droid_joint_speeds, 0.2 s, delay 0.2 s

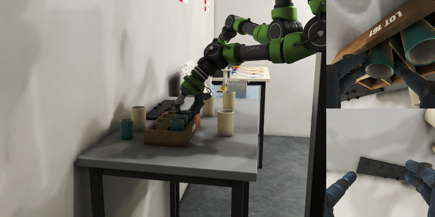R joints 64 -17 121 14 -62 -162, 304 -499 193, 39 15 -91, -27 96 4, 77, tips 0 -48 146, 12 47 147, -12 46 147. L joints -34 -11 96 -37 -55 -88, 441 21 74, 23 -32 -92, 81 59 0, 37, tips 0 27 145, 12 -27 147, -12 -27 146. Torso joints 832. Base. Camera 452 1235 355, 6 -98 -21, -100 -5 -2

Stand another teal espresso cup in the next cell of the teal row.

[0.00, 0.00, 0.00, 0.00, 0.00, 0.00, 0.38, 0.000, 0.000, 0.000, 0.000, 0.000, 0.000, 0.000, 0.000, 0.000, 0.01, -0.01, 0.02, 0.01, 0.00, -0.02, 0.68, 0.000, 0.023, 0.002, 0.000, -0.021, 0.001, 0.000, -0.021, 0.001, 0.000, 0.000, 0.000, 0.00]
